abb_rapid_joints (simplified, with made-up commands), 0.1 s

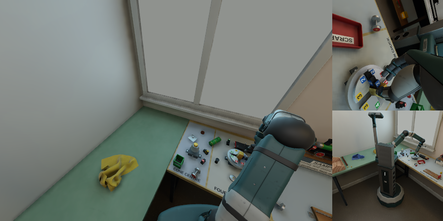R joints 46 39 84 88 142, 392 -337 119, 27 25 -93, -94 28 -19, 25, tips 15 27 125, 24 67 126, 7 67 126. Torso joints 618. Base. Camera 27 170 744, 80 -2 -61, -3 -100 0
MoveAbsJ [46.4,39.0,83.9,87.8,142.4], v10, fine, tool0;
g_MoveTo 25.3;
Set_thumb [15.5,26.7,124.8];
Set_index [23.6,67.0,125.6];
Set_middle [6.9,67.0,125.7];
Set_torso [617.9];
Set_base [0.0,0.0,0.0];

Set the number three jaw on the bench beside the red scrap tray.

MoveAbsJ [45.2,31.8,89.8,83.8,134.2], v300, fine, tool0;
g_MoveTo 32.8;
Set_thumb [15.5,22.4,124.7];
Set_index [23.5,70.5,125.8];
Set_middle [6.9,70.3,125.7];
